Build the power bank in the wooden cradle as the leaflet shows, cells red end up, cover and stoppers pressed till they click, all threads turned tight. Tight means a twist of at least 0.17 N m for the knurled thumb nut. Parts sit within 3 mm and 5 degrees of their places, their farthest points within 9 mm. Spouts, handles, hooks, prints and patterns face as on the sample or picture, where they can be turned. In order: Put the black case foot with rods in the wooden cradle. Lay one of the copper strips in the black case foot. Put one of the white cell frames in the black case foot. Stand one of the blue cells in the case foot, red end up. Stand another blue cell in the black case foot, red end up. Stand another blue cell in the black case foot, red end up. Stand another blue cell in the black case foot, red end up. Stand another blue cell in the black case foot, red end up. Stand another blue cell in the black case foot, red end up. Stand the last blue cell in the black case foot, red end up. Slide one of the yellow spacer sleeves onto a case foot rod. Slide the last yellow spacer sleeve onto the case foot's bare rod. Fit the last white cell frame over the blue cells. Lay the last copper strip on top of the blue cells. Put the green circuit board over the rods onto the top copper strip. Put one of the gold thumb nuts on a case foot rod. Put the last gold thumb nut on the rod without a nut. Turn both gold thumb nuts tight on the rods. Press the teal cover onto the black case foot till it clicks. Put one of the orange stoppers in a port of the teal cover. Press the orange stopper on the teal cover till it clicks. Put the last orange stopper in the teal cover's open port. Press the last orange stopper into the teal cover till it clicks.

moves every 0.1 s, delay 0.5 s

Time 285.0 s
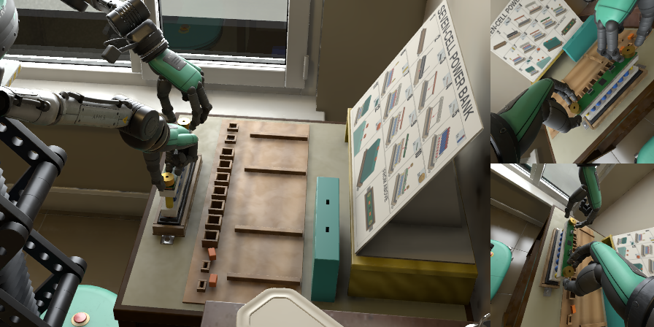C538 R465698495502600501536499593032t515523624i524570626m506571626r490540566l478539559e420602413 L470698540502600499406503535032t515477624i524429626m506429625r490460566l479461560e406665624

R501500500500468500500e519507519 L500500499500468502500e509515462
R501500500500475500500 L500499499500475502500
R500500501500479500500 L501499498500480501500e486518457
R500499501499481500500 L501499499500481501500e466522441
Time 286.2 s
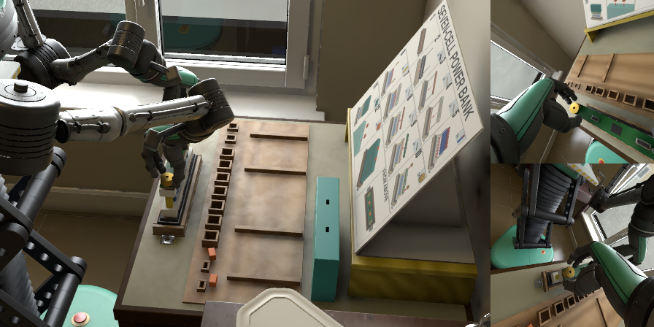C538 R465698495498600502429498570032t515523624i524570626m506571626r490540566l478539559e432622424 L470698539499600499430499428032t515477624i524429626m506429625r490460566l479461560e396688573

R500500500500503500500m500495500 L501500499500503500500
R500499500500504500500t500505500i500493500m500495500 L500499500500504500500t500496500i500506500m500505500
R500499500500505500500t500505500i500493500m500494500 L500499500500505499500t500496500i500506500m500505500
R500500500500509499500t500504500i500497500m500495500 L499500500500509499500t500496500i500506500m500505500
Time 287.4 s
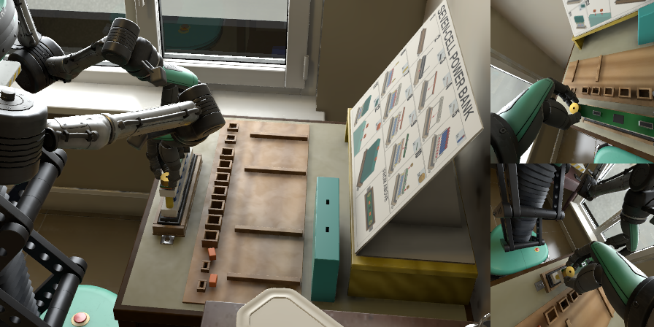C538 R465698495498600501452498587018t514530624i525562626m506563626r490540566l479539559e428622420 L470698539500600501413501451018t516470625i524438626m506436626r490460566l479461560e393688576

R500499500500527500500r500500497l500500498e498475500 L500499502500528500500r500500497l500500498
R500500499500525500500e500477502 L501499502500525500500r500500497l500500498
R499500500500524500500t503516495m500492497r500501497l500501498e497490499 L501499502499524500500
R498500500500524500500l500501498e491511492 L500500502499524500500r499499498l500499498e508488524
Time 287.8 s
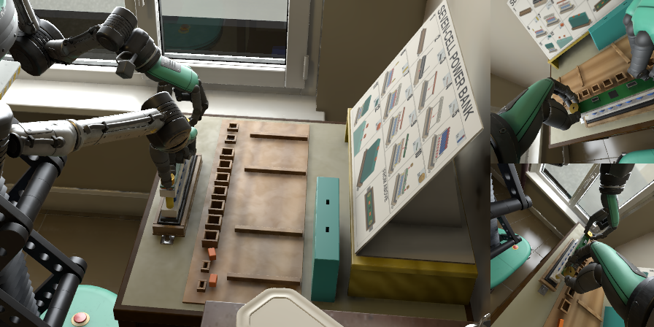C538 R465698495500600501501499600015t514531624i525561626m506562625r490540562l479539556e421617412 L470698539502600500400502501015t516469624i524439626m506437625r490460562l479461557e389687592

R499500500500525500500t503517494i498487495 L501499501500524499500
R500500500500529499500r499501498l500501499 L501499501500528500500
R500500500500533499500l500501499 L501500502500532500500r500499499l500499498
R500500500500536499500 L501500502500535500500
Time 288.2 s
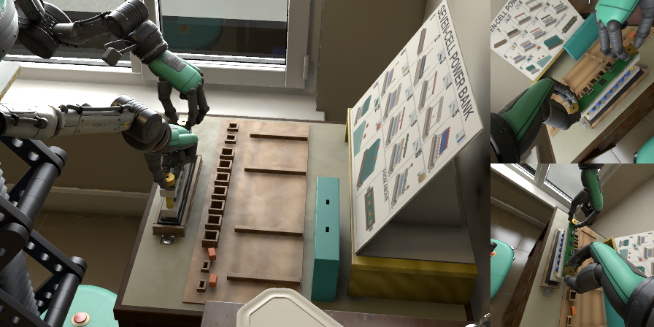C538 R465698495501600501540499592015t515532624i524561626m505562625r491540559l479539554e419608410 L470698539502600499408502540015t516469624i524439626m507437625r491460559l479460554e391683604

R500500500500536500500 L502499502499535500500
R500500501500536500500i497488496r500502499e515516513 L502499502499535500500r500499499e523490502
R500500501500536500500 L502500501500535500500
R500500501500536499500t503516495i497489496 L502500501500536500500
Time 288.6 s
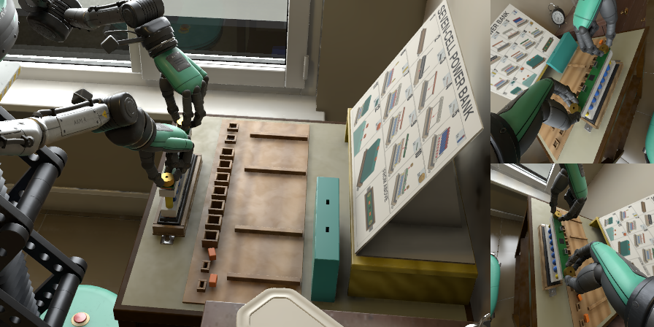C538 R465698495502600501572498570015t514531624i525560626m505562625r490541557l479541552e415615407 L469698539501600498431502572015t516469624i524439626m507437625r490459558l478459552e395678613

R500500501500535500500t504518494i497488496e522515525 L502500501500536501500
R500500501500535500500 L502500501500536501500
R500500501500536501500e522510530 L502500501500536501500
R500499501500536501500 L502500500499536500500
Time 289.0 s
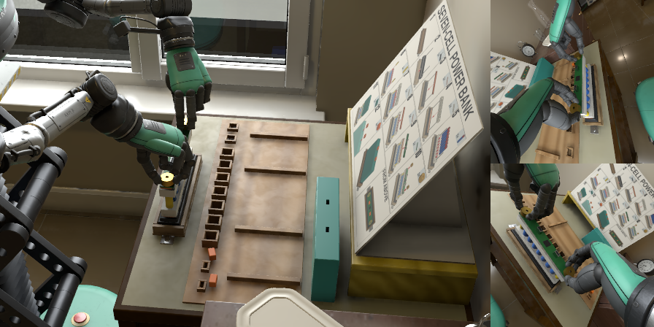C538 R465698495503600499597498525015t514531624i525561626m505562625r490543556l478541551e417624409 L470698540500600497475503597015t516469624i524439626m507437625r490458556l478458551e404672618

R500500501500535502500e517511530 L502500500500535500500
R499500501501535502500 L501500500500535500500
R500500501501535502500e514505526 L501500499500535500500e530482486
R500500501501530502500e514493523 L502500499500530500500e529475494
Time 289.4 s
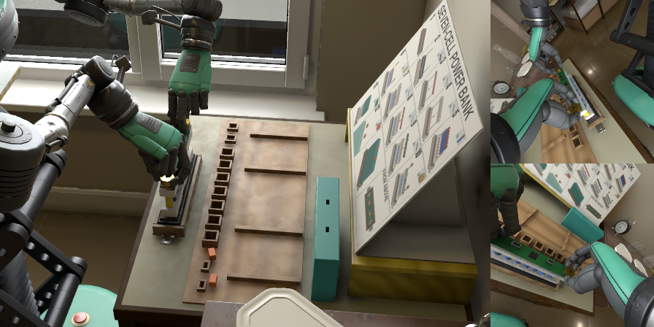C538 R465698495503600498596497474015t515531624i524561626m505562625r490543556l478541551e426630419 L470698540498600498526503597015t516469624i524439626m507437625r490458556l478458551e416669614

R500500501500522501500e512486518 L502500500500523500500e523477496
R499500501500513501500 L501500500500513500500
L501500500501505500500
hold
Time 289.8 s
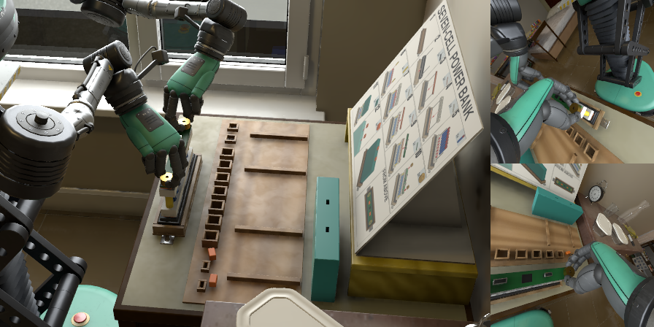C538 R465698495501600499571499429015t515532624i524561626m505562625r490543556l478541551e432636431 L470698540497600498570504571015t516469624i524439626m507437625r490458556l478458551e427666607

Rt502517494i497486495m501492496
Rt502514496i498489497m500493497 L501500500500500500500t500485495i498509497m499508497r500499500
R499500501501498501500t501505499i499496499m500497499e502493500 L501500500500499500500t500494498i499503499m500503499e502496503
R499500501501496501500t500499500i500501500m499500500e503488499 L501500500500497500500t500501500i500499500m500499500r500501500e502494506
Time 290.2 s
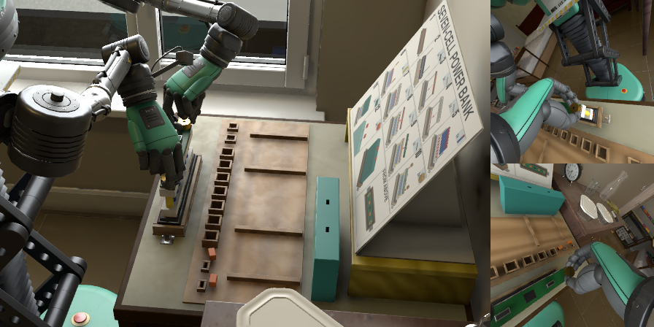C538 R465698495500600498548499412015t515532624i524561626m505562625r490543556l478541551e437633438 L470698540496600498587504549015t516469624i524439626m507437625r490458556l478458551e436658605

R499500501500490501500t500499500i500501500m500501500e502484497 L501500500501490500500t500501500i500499500r500501500e499493511
R499500501500483500500t500498500i500502500m500502500 L501500500501483500500t500502500i500499500m500499500
R500500501500475500500t500498500i500502500m500502500 L500500501500475500500t500502500i500498500m500498500
R500500501499468499500t500495500i499505499m500505500r500499501l500500501e494483482 L499500501500468500500t500505500i500494499m500496499r500500501l500500501
R500499500499464499500t500495500i499507499m501507500r500498504l500500503 L499500501500465500500t500506500i499491499m500493499r500500503l500502504
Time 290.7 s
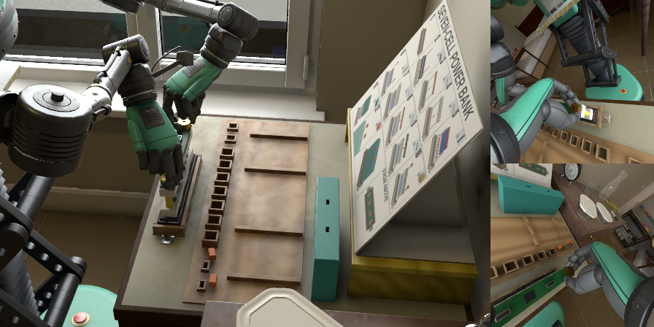C538 R465698495500600499549499413016t515531624i525562626m505562625r490543556l478541551e437632438 L470698540496600498587504549016t516469624i524439626m506437625r490457556l478458551e436657605

R499499500499464499500t500495500i499505499l500499503 L499499500500464500500t499504500m500496499r500501504l501503504
R499500499499465499500m501503500r500498506l501498505 L499499500500464500500i499497500m500498500r500501507l500501504
R499500499500465499500r500500504l500499503 L499499500500465499500l500500502e475500522
R500500499500464500500m500499500r500500504l500500503 L499500500500465499500i500502500r500500504l500500502
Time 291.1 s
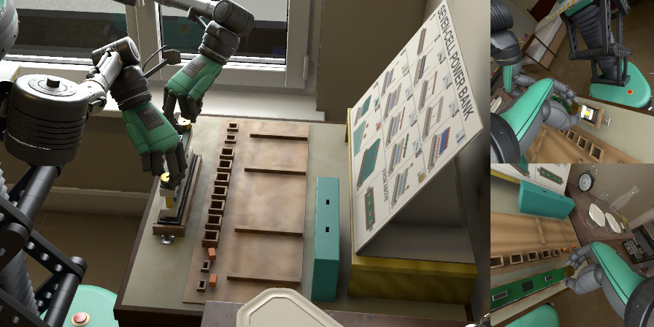C538 R465698495500600498567499426021t515529624i525565626m505565625r490543556l478541551e437626435 L471698540497600498573504568021t516471624i525436626m507435626r490458556l478458551e433656611

R500499499500464500500r500500503l500500502 L499500500500464500500i500501500r500500502
R500499498500465500500 L499500500500464500500r500500502l500500502
R500500498500465501500r500500502l501500501e480486480 L498500499500465500500l500500502
R500500498500465501500r500500502l501500501 L499499499500465500500
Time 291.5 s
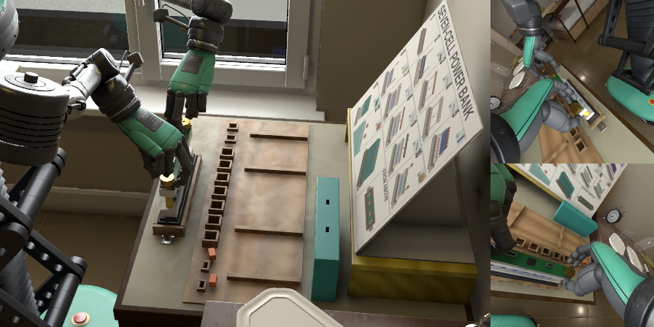C538 R465698496502600497595497470032t515524624i524571625m506571625r490541560l478540555e432620425 L470698540498600498530503596032t515476624i524428625m507429625r490459561l479461555e424656621

R501500498500465501500e485489487 L499499500499464500500l501501502
R500500498500465501500e488492490 L499500500500464500500l501500501
R500500499501465501500l500499501e497485499 L500500499500465500500
R501499500501470500500 L501500499500470500500
